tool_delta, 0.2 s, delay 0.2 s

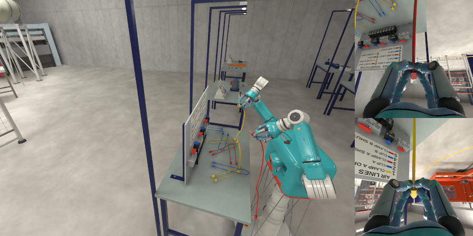R 457 546 1151, -63 72 -27, -19 -49 -85, 13, tips 0 -9 121, 9 0 121, 0 17 123, -17 0 123. L 418 548 770, -57 73 38, 4 48 -87, 12, tips 0 9 121, 10 0 122, 0 -17 123, -17 0 123. Base. Camera 1230, -1 48 88, 100 2 0

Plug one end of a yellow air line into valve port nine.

R500500500500500500487t500519487i474500480m500469478r531500478 L500500500500500500488t500483488i472500478m500531478r531500478 B500500500
